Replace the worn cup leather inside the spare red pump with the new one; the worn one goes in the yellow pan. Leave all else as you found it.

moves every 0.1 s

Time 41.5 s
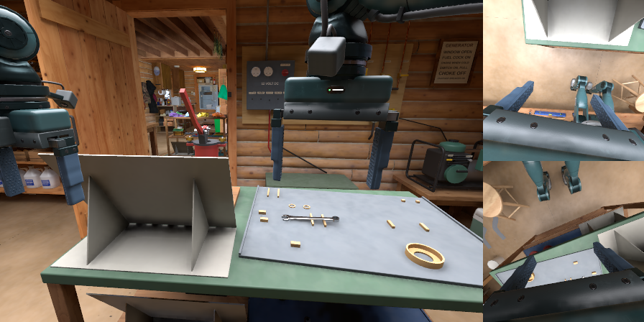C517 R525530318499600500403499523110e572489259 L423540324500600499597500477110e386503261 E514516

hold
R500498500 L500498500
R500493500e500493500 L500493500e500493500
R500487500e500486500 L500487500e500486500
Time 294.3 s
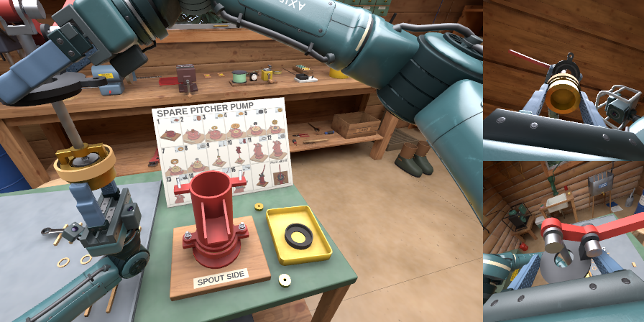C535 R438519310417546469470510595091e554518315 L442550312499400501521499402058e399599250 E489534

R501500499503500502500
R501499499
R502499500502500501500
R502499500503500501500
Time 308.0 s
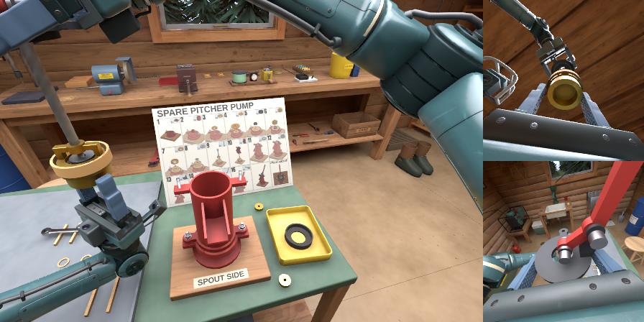C535 R438507310413540473469496595091e554516315 L442550311500400500412500548067e391585259 E489534

R501496498 L500500499500500500484
R502496497
R502496497
R502495498 L501499499500496500500
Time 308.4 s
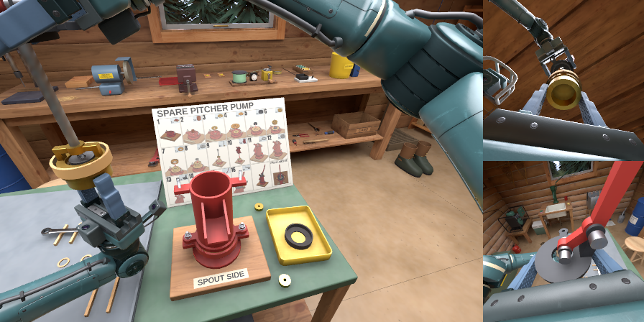C535 R438508310413540473469496595091e554516315 L442550311500400501412500548058e391585259 E489534

R501495498 L501499499500477500500e501502499
L501499500500457500500
R501496499 L501500500500446500500
L501500499500444500500
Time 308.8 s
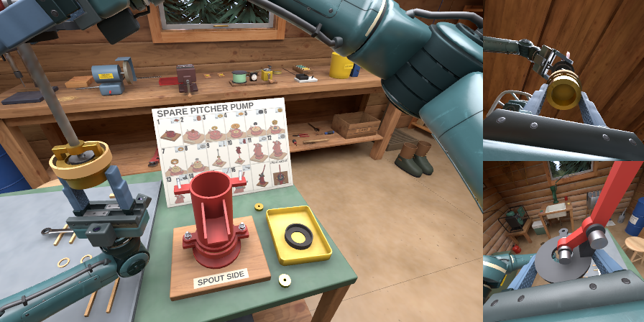C535 R438508309413540473468496595091e554516315 L442550312499400501401501486058e393588257 E489534

L500500499500444501500e503510493
L500500499500444501500
L501500499500444501500
L502499499500444501500
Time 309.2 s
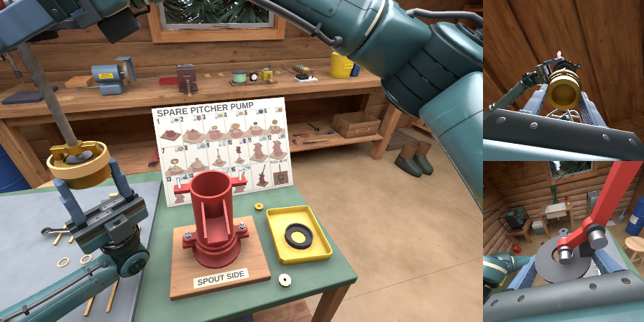C535 R438507310413540472468496595091e554516315 L442549311499400500443500418058e395593254 E489534

L501499499500444501500e506511492
L501500500500444501500
L501500500500444500500
L500500499499444500500
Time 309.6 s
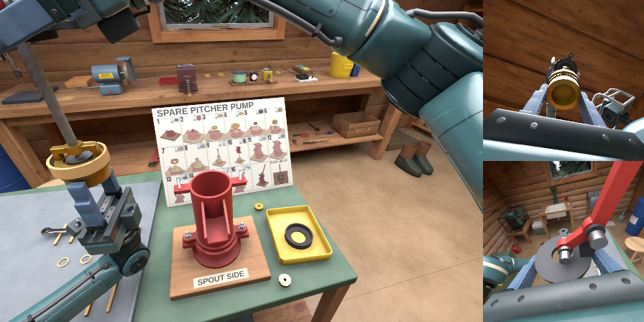C535 R438507310412540473469496595091e554516315 L442549312500400500523500403058e399598250 E489534

L500500499499444500500e509512490
L500500499500444500504
L501500499500443500500
L501500499500444500500
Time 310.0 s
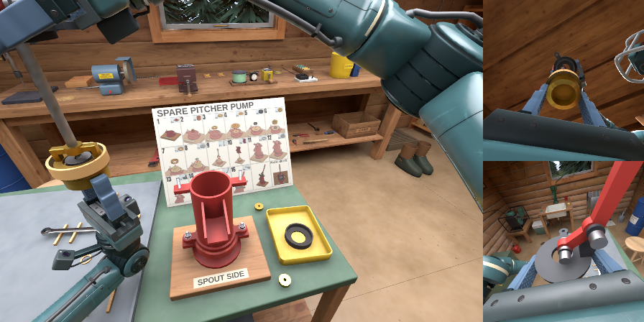C535 R438507309413540472468496595091e554516315 L442549312500400501587500451058e404604246 E489534

L501500499500444500500e516513491
L501500499500444500500
L501500499500444501500
L501500499500444501500
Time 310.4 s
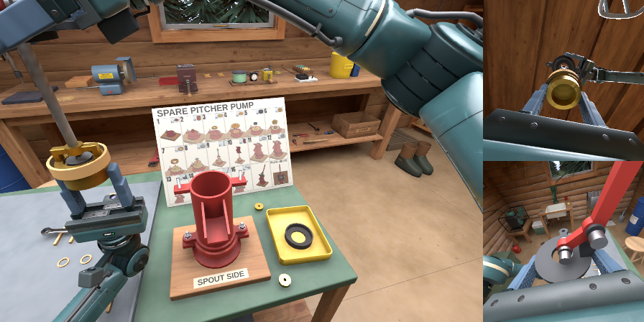C535 R438507310413540473469496595091e554516315 L442549312500400501595500532058e412610243 E489534

L501500499500444501500
L501500499500444501500e523510493
L501500499500444501500
L501500499500444501500
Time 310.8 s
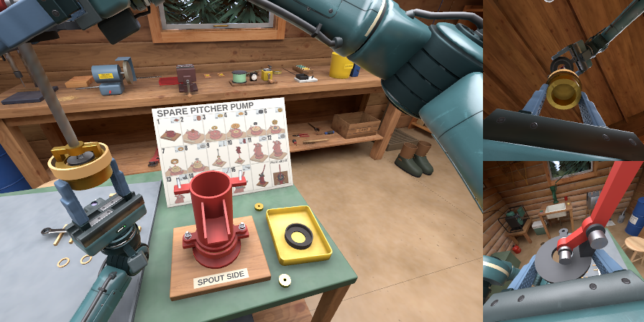C535 R438507310413540473469496595091e555516315 L442549311500400501550500587058e423615239 E489534

L501501499500444501500
L501501499500448500500e527506496
L501500500500467500500
hold
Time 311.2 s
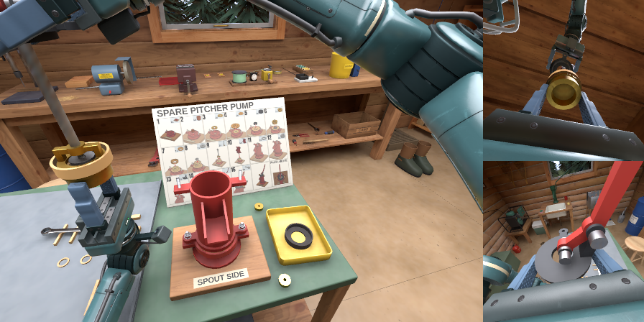C535 R438508310413540473469496595091e554516315 L442549311500400500482500598058e434617238 E489534

hold
hold
hold
L501500499500500500510
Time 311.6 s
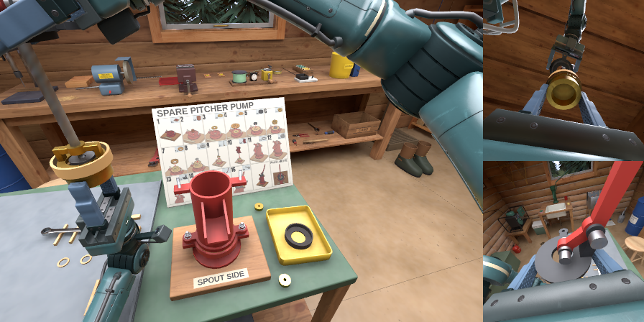C535 R438508310413540473469496595091e554516315 L442549312500400500481500598059e434617238 E489534

L501500499500500500509
hold
L500500499
L500500499500512500500
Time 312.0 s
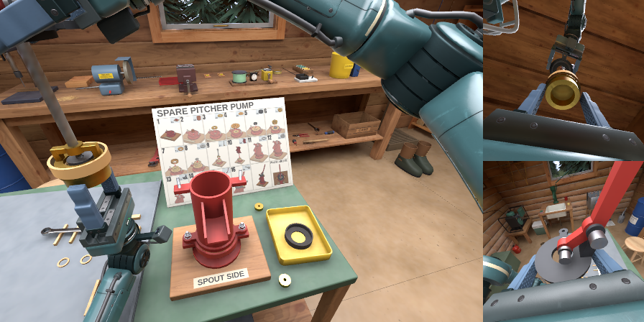C535 R438507309413540473469496595091e554516315 L442549312500400500483500599067e434617238 E489534

L500499499500533500500
L500498499500549500500
L500499499500555500500
L501499499500555500500e469490506
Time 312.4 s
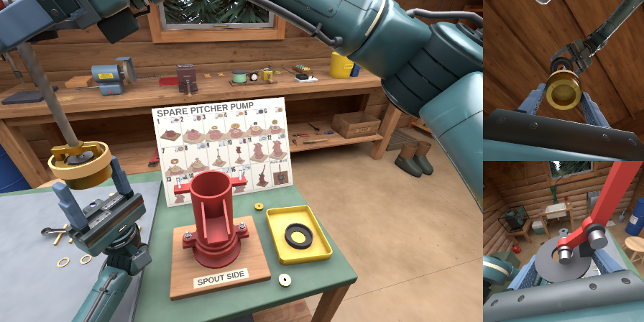C535 R438507310413540473469496595091e554516315 L442549311500400500552500586067e425615239 E489534

L501499499500554500500
L500499499500555500500
L500499499500555500500
L501499500500555500500e476486509
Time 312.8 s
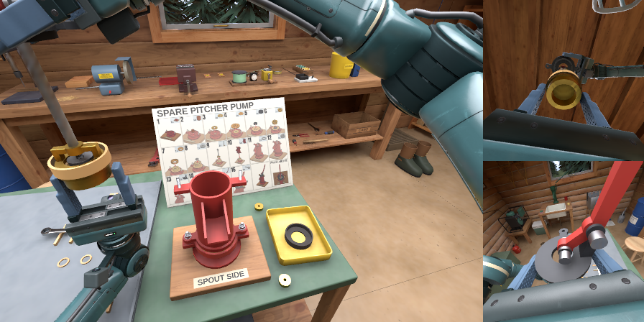C535 R438507310413540473469496595091e554516315 L442549311500400501598500521067e413611242 E489534

L501499499500555500500
L500499499500554500500
L500499499500554500500
L501499499500555500500
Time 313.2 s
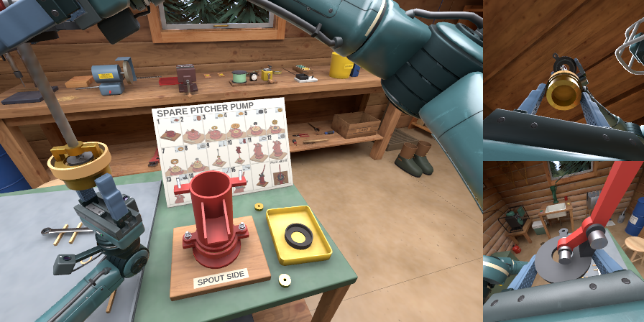C535 R438507310413540473469496595091e554516315 L442549311500400501583500444067e405605246 E489534

L501499500500555500500e484485511
L500499499500555500500
L500499499500554500500
L501499499500555500500
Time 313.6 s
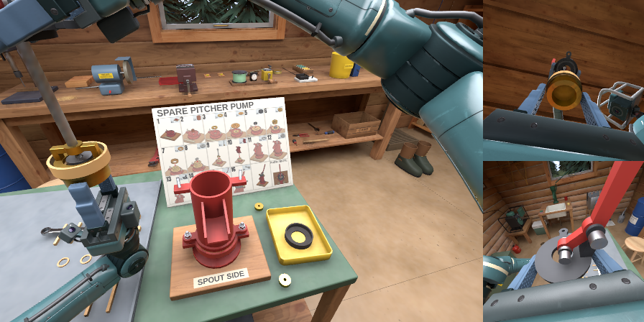C535 R438507310412540473469496595091e554516315 L442549311500400501526499403067e399599249 E489534

L501499499500555499500e491485510
L500500499500555499500
L500499499500555500500
L501499499501555500500
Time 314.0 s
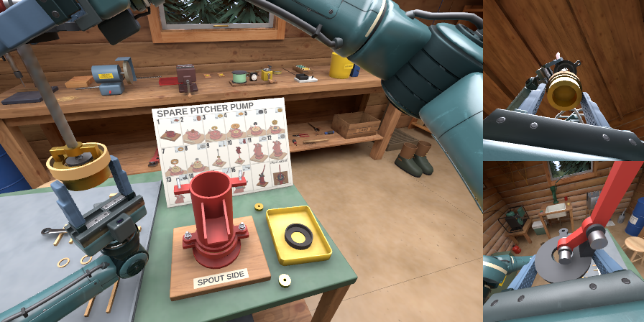C535 R438508310412540473469496595091e555516315 L442549311500400501439499421067e395593253 E489534

L501499499501555500500e494487510
L501500500500555500500
L500499500500555500500
L500499499500554500500
